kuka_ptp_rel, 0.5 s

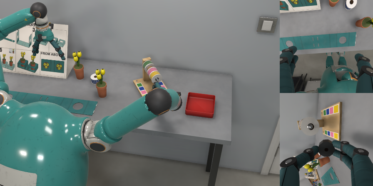R joints 36 140 -44 124 56 32 -131, 483 -346 117, 68 56 -48, -37 -30 -88, 27, tips 0 -25 145, 12 20 146, -12 20 146. L joints 139 69 -63 101 -56 115 -16, 408 164 289, 0 0 -100, 0 -100 0, 126, tips 0 75 145, 12 -74 147, -12 -74 147. Torso joints 380. Base. Camera -768 -719 1272, 70 25 -66, 32 -95 -2

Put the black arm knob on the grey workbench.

R: PTP_REL {A1 -1.73, A2 6.79, A3 11.57, A4 2.73, A5 -32.67, A6 -8.38, A7 40.79}
R: GRIP(12.8)
L: PTP_REL {A1 0.17, A2 -0.03, A3 0.03, A4 -0.11, A5 0.05, A6 0.12, A7 0.02}
